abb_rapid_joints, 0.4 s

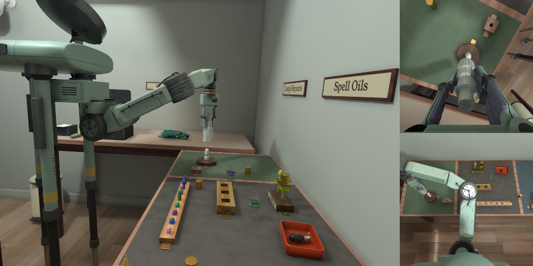R joints 12 116 -81 86 -65 99 147, 651 308 209, 1 1 -100, -93 -36 -1, 39. Torso joints 600. Base. Camera 681 -925 372, -6 98 -17, 100 7 4
MoveAbsJ [12.1,116.0,-81.3,86.3,-64.5,99.0,147.2], vmax, fine, tool0;
g_MoveTo 38.8;
Set_torso [600.4];
Set_base [0.0,0.0,0.0];

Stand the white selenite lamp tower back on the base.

MoveAbsJ [15.4,115.0,-81.3,90.1,-64.8,97.8,147.2], vmax, fine, tool0;
g_MoveTo 24.4;
Set_base [-0.1,-0.1,0.0];
